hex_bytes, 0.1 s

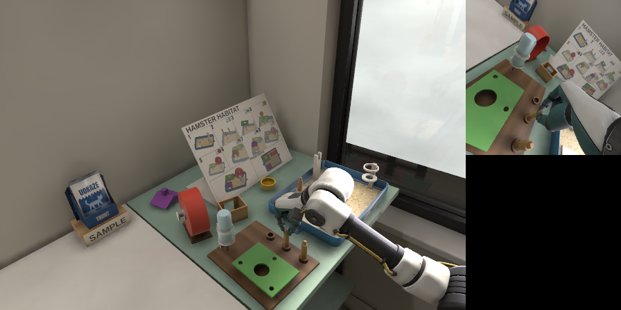R 103 607 631, -4 100 5, -67 -6 74, 0, tips 15 37 124, 16 57 126, 7 44 69, -10 40 61, -21 40 55. Base. Camera 689, -4 50 87, 100 7 0

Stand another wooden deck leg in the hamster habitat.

7A6823781800800800FE88008008008008008008008017F380180B7F37F87FF7ED800800800
